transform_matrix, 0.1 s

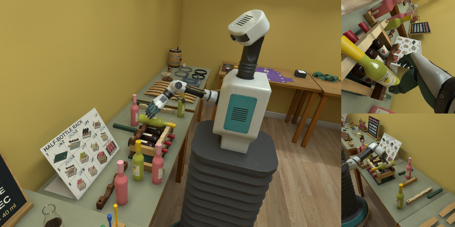R 456 -305 207, 53 1 -85, 9 99 7, 75, tips 15 2 125, 21 92 126, 4 92 125, -13 93 122, -27 91 108. Base. Camera 61 866 902, 21 -85 -48, -96 -27 7
matrix: -0.844 0.091 0.529 0.456 0.113 0.994 0.009 -0.305 -0.524 0.067 -0.849 0.207; gripper: 0.075; thumb: 0.015 0.002 0.125; index: 0.021 0.092 0.126; middle: 0.004 0.092 0.125; ring: -0.013 0.093 0.122; little: -0.027 0.091 0.108
base: 0.000 0.000 0.000

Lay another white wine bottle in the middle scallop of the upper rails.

matrix: -0.879 0.179 0.441 0.466 0.222 0.974 0.048 -0.295 -0.421 0.140 -0.896 0.216; gripper: 0.077; thumb: 0.015 0.001 0.125; index: 0.021 0.093 0.126; middle: 0.004 0.093 0.125; ring: -0.013 0.094 0.122; little: -0.027 0.094 0.107
